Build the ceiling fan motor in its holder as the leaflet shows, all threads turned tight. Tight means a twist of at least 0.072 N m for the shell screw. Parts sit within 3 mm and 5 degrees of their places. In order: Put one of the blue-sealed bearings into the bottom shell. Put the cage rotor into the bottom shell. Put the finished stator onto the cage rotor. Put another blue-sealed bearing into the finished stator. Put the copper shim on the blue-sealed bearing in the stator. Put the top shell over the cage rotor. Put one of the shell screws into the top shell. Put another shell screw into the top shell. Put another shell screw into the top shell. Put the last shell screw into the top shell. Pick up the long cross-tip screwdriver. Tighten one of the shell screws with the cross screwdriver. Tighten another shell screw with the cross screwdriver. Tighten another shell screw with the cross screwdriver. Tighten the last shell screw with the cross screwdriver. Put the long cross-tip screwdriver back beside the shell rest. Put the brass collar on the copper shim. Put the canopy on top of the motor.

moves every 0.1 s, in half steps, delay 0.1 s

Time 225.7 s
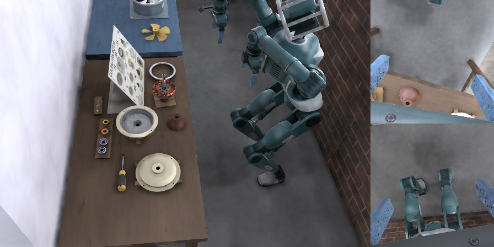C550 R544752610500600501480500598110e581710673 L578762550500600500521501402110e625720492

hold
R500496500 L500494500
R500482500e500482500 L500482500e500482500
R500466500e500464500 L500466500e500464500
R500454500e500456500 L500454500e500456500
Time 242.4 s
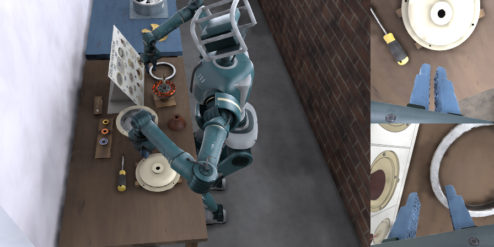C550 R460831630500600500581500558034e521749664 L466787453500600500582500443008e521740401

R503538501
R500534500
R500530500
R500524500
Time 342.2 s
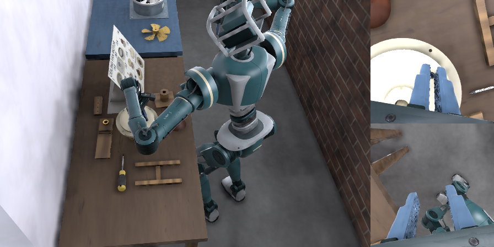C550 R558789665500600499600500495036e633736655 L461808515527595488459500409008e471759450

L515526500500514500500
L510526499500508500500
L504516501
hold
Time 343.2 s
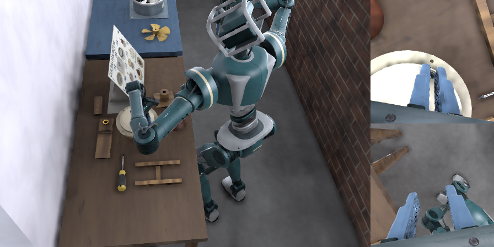C550 R558789665500600499600500495036e633736655 L465814515526595485452500412008e471758450

L507506496
L507504496
L507504496
L508506498
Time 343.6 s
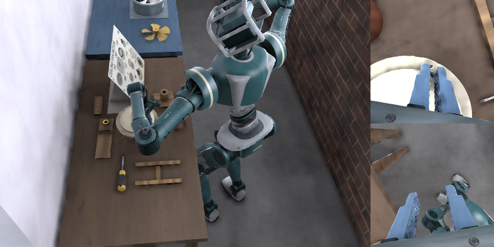C550 R558789665500600499600500495036e633736655 L467815514526595485452500412008e472758449

L506508498
L504510499
L502510499
L500510500
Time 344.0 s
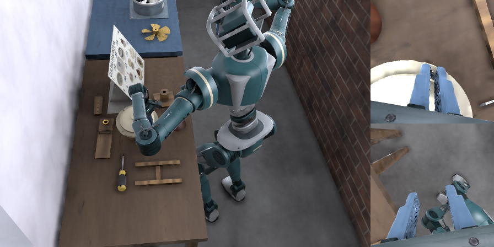C550 R558789665500600499600500495036e633736655 L468817514526595485452500412008e473758449

L500512500
L500512500
L500510500
L500508500
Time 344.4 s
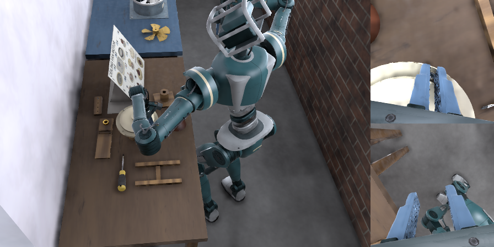C550 R558789665500600499600500495036e633736655 L468819514526595485452500412008e472757449

L500500500
hold
hold
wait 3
L500500500500500500510
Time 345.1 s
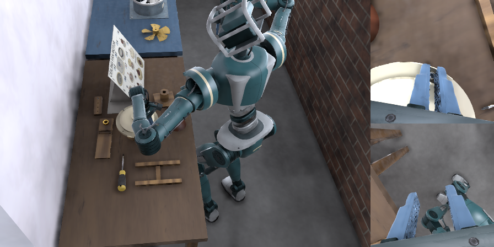C550 R558789665500600499600500495036e633736655 L468820513526595485452500412008e472757449

L500500500500500500509
hold
hold
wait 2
L500486500
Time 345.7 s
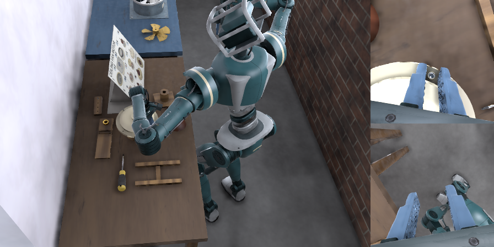C550 R558789665500600499600500495036e633736655 L468820513526595485452500412017e472757449

L498470501
L492454500500494500500
L485446500500488500500
L481454500500482500500
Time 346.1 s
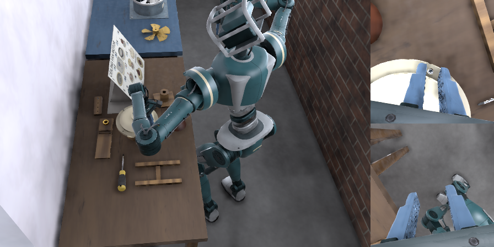C550 R558789665500600499600500495036e633736655 L467814514526595486453500412017e473757449

L475464501499478498500
L464464505499468498500
L454460508500460500504
L450458509500456500500
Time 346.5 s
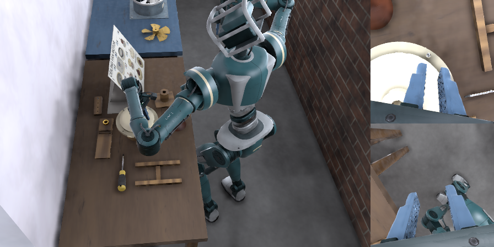C550 R558789665500600499600500495036e633736655 L461804514529595491470500405017e473758449

L450460509500454500500
L459470509500462500500
L467480508501472502500
L468482510501470502500
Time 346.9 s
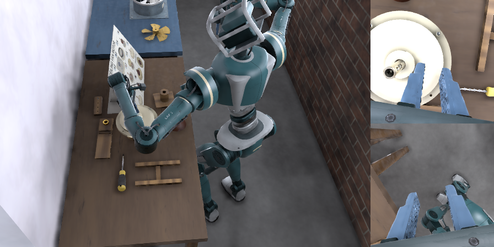C550 R558789665500600499600500495036e633736655 L451796516530595501502500400021e470757450

L462484514500464500500
L457494516500458500500
L451504517500452500500
L448514520500448500500
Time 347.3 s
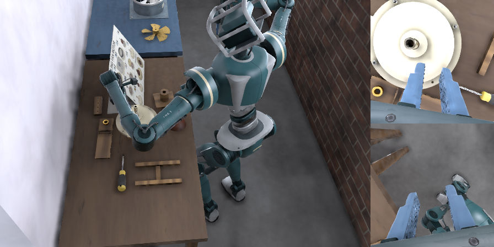C550 R558789665500600499600500495036e633736655 L442793519529595509529500404021e468756452

L448518522500448500500
L458516519501458502500
L469514516501468502500
L469514516500468500500
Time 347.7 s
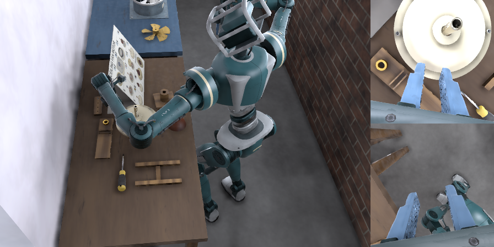C550 R558789665500600499600500495036e633736655 L432796523524595518562500421021e465754454

L464516520500460500500
L454520529501448502500
L448524535501440502500
L452522534500446500500
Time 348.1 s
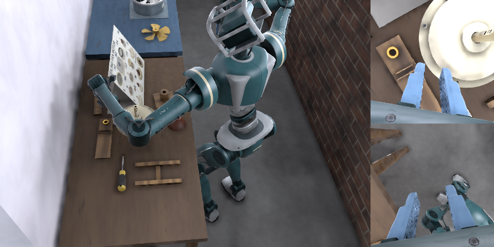C550 R558789665500600499600500495036e633736655 L425799527518595523580499440021e463753457

L461518529500456500500
L470514524501466502500
L474514523501474502500
L470518530502478499500
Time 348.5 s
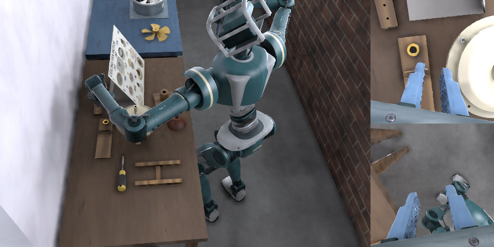C550 R558789665500600499600500495036e633736655 L415804533508596528597499474021e459752460

L462524539500480500500
L453530557500486500500
L447536573
Re502500499 L448540583e452496588
